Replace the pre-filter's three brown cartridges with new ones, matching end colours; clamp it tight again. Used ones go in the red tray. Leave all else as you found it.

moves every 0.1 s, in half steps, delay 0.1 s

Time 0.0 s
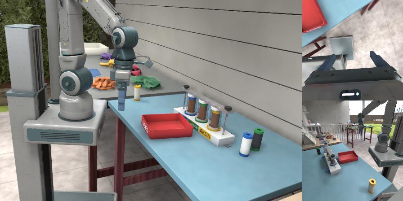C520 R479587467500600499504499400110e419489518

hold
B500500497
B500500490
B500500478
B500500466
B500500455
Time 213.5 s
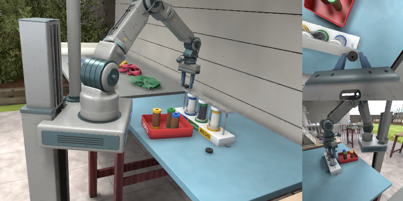C520 R555601585500600500427500568042e493499538

R500500500500454500500
R500500500500408500500
R501500498502382501500
R501500498502380501500
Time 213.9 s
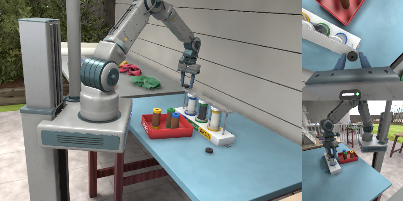C520 R555601585500600500410500543042e495499537

R500498500503380500500
R500498500501380498500
R498500499500380500500
R498502499500380500500
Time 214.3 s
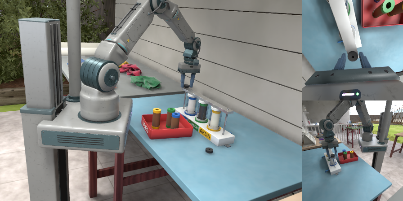C520 R555601585500600500407500462042e500497531

R500500500502380501500
R501498498502380501500
R501500498502380501500
R500502500500380500500
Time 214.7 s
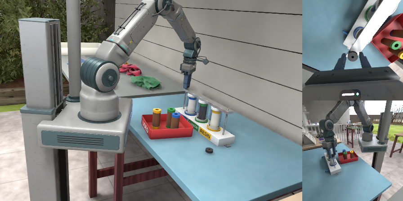C520 R555601585500600500466500406042e506497527

R498500499500380500500
R500498500500380500500
R500500500502380501500
R500500500502380501500
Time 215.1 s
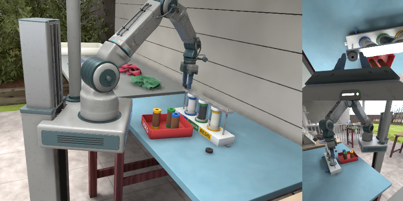C520 R555601584500600500547500412042e511498522

R500500500502380501500
R498500499500380500500
R500500500500380500500
R500500500503380500500
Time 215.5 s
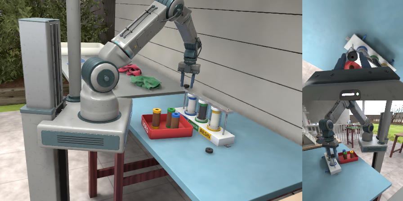C520 R555601584500600500597500476042e516500517

R500500500502380501500
R500500497500380500500
R500498500500380500500
R500500500502380501500
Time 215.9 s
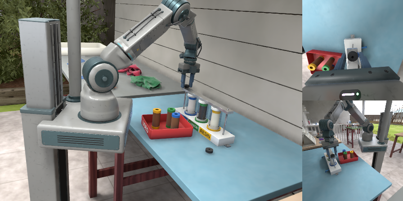C520 R555601584500600500583500556042e522503513

R500500500502380501500
R500500500503380500500
R500500500501380498500e530526475
R500500500500380500500
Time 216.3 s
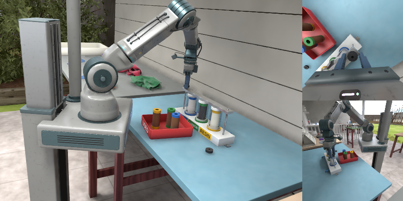C520 R555601585500600500503500600042e529509507

R500500500500380500500
R500500500502386501500
R498500499502426501500
R500500500500470500500
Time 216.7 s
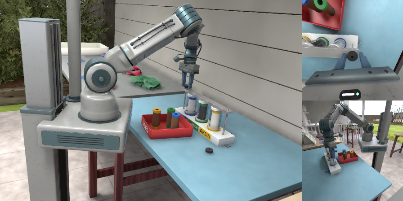C520 R555601585500600500436500577042e533513505

hold
R500500500500500500487
hold
hold
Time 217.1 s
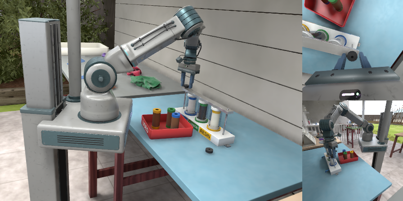C520 R555601585500600500426500568040e534514504

R498500499500500500497
R498500499500508500500
R498500499500546500496
R498500499500590500500
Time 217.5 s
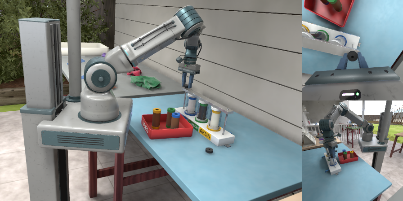C520 R555601585500600500430500571031e534513504

R498500499500616500500
R498500499500620500500
R498500499497620500500
R498500499497620500500e477482520
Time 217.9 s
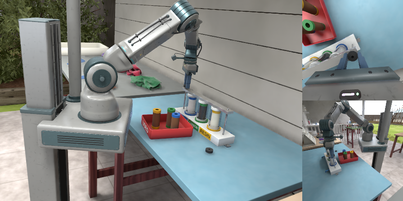C520 R555601584500600501500499600031e529509507

R497500500497620500500
R499500502497620500500
R499500502497620500500
R500500500498620499500
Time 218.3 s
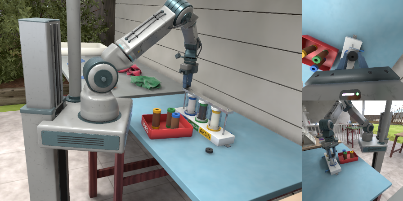C520 R555601584500600500574500567031e524505511

R500500500500620500500
R500500500500620500500
R500500500497622500500
R500500500497622500500
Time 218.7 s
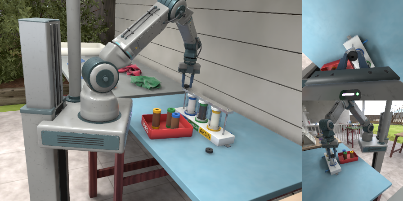C520 R555601584500600500598500479031e516500517

R500502500498620499500
R500502500500620500500
R500502500500620500500
R500502500498620499500
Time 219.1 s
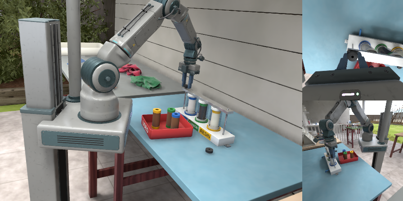C520 R555601584500600500559501419031e512499521

R500502500498620499500
R500502500497620500500
R500502500497620500500
R500502500497620500500
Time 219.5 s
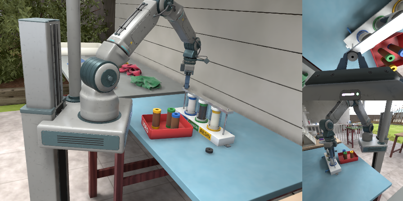C520 R555601585500600501479500402031e506498526

R501502498498620499500
R501502498498620499500e478500521
R501502498497620500500
R501502498497620500500
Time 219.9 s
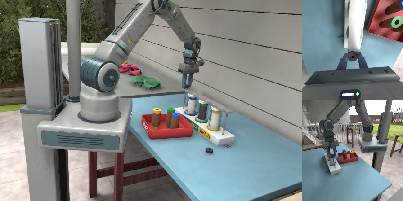C520 R555601585500600501413500450031e501497530

R501502498497620500500
R501502498497620500500
R501502498498620499500
R501502498498612499500
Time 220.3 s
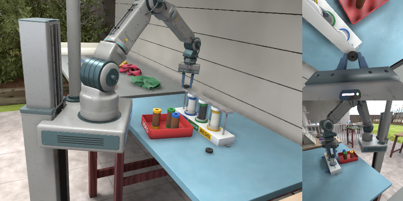C520 R555601585500600500405500531031e497498535

R500502500500574500500
R500502500500532500511
hold
hold
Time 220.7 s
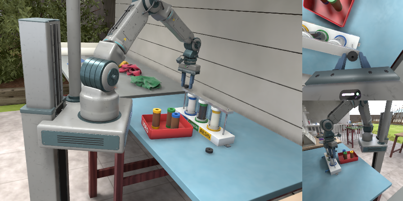C520 R555601585500600501427499568042e493499539

hold
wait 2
R501498498500452500500
R500498497500406500500
R501498498500382500500
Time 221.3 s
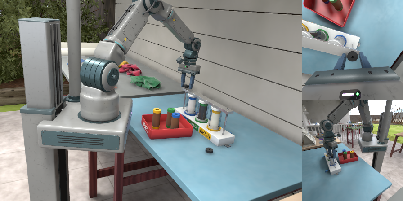C520 R555601585500600500415500552042e495499537

R500500500500380500500
R499500502503380500500
R500498500502380501500
R498498499502380501500
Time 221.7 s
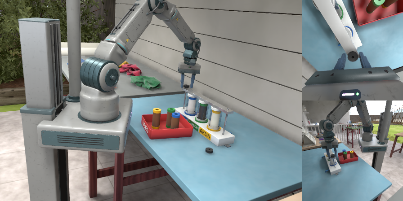C520 R555601585500600500402500482042e499498533

R500500500502380501500
R500500500502380501500
R500500500500380500500
R498500499500380500500
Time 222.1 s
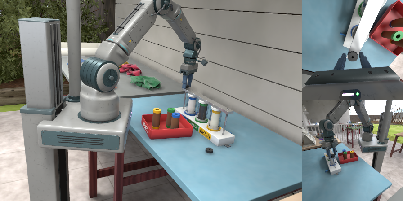C520 R555601585500600500448500415042e504498528

R498500499502380501500
R501500498502380501500
R500500500502380501500
R500498500500380500500
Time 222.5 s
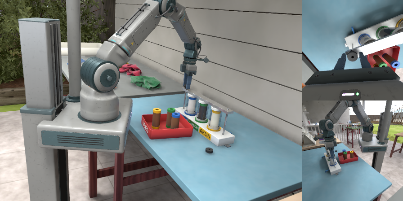C520 R555601584500600500528500404042e509498524

R500498500503380500500
R500500500503380500500
R500500500502380501500
R500500500500380500500
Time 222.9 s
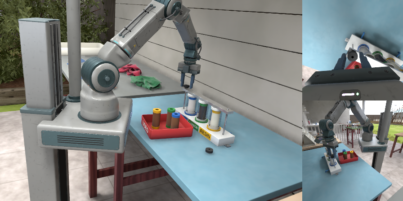C520 R555601585500600501590500457042e515500519

R500500500500380500500
R498500499500380500500
R498500499502380501500
R500498500502380501500
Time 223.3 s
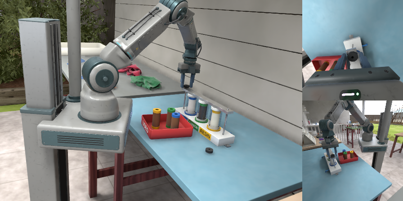C520 R555601585500600500592500538042e520502514

R501500498503380500500
R500500500501380498500
R500500500500380500500
R500498500500380500500
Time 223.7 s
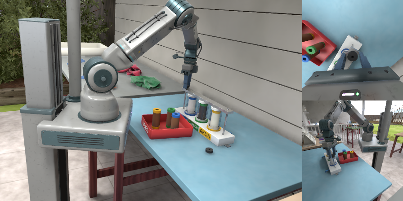C520 R555601584500600500534500594042e526506510

R500500500502380501500
R498500499502380501500
R500500500502388501500
R500498500500426500500
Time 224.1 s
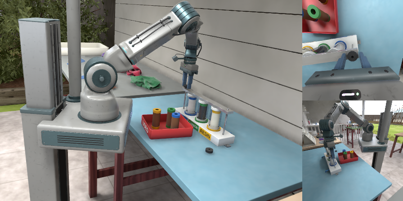C520 R555601584500600500452500588042e531511506

hold
R500500500500494500500
R500500500500500500487
hold
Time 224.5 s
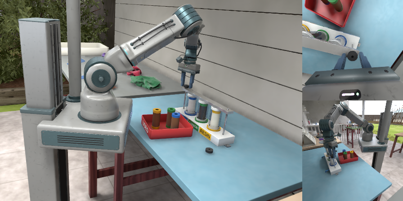C520 R555601585500600500426500568042e533513505

hold
R500500500500500500496
R500500500500508500500
R500500500500546500500
R498500499500590500500e484482510
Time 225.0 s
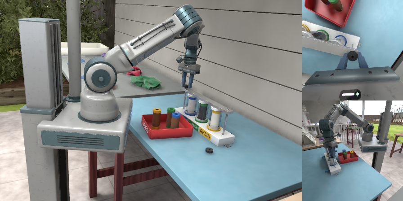C520 R555601585500600500428500569031e533513505

R498500499500616500500
R498500499498620499500
R498500499498620499500
R498500499498620499500
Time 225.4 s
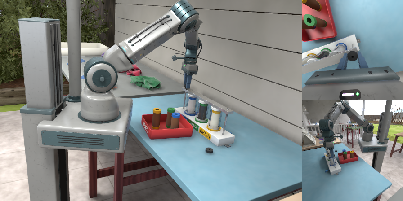C520 R555601584500600501490499599031e529508508

R500500500497620500500
R500500500497620500500
R500500500497620500500
R500500500497620500500
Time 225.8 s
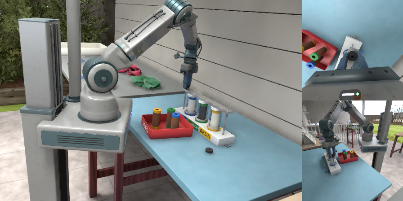C520 R555601584500600501567500574031e523504512

R500500500498620499500
R500500500500620500500e477488520
R500500500500620500500
R500500500500620500500
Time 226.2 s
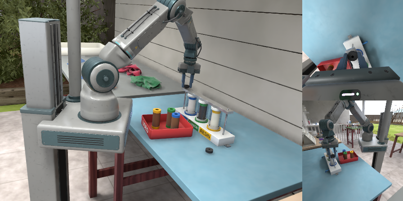C520 R555601584500600500599500490031e516500518

R500500500497620500500
R500502500497620500500
R500502500498620499500
R500502500498622499500
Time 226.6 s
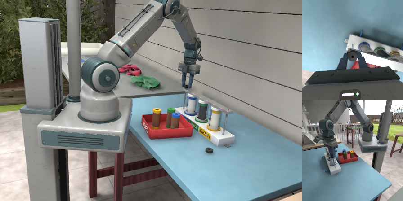C520 R555601584500600500567500426031e512499521

R500502500498620499500
R500502500498620499500
R500502500497620500500
R500502500497620500500
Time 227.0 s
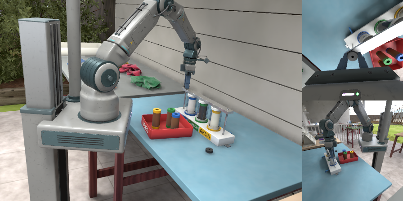C520 R555601585500600501490501401031e506497526

R501502498497620500500
R501502498498620499500
R501502498498620499500
R501502498497620500500
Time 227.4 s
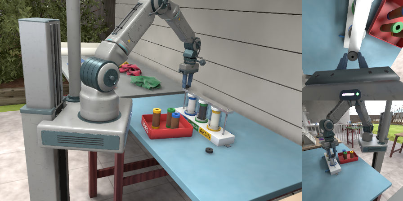C520 R555601585500600501419500441031e501498531

R501502498497620500500
R501502498497620500500
R501502498498620499500
R501502498498614499500
